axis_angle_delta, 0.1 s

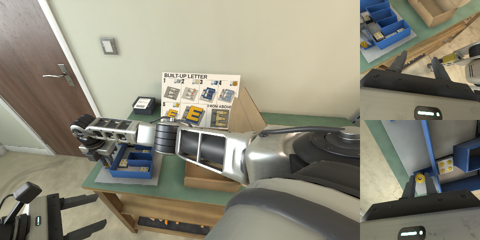R 546 -22 32, 0 0 -100, -74 -67 0, 24. L 328 36 139, 0 -76 -65, -100 0 0, 64. Base. Head -39 39. Camera 106 -54 527, 60 -49 -63, -63 -77 0

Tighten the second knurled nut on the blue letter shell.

right position: 0.0 0.0 -0.2; rotation: 0.00 0.00 -1.00 26.0; gripper: 0.0
left position: 0.1 0.0 0.0
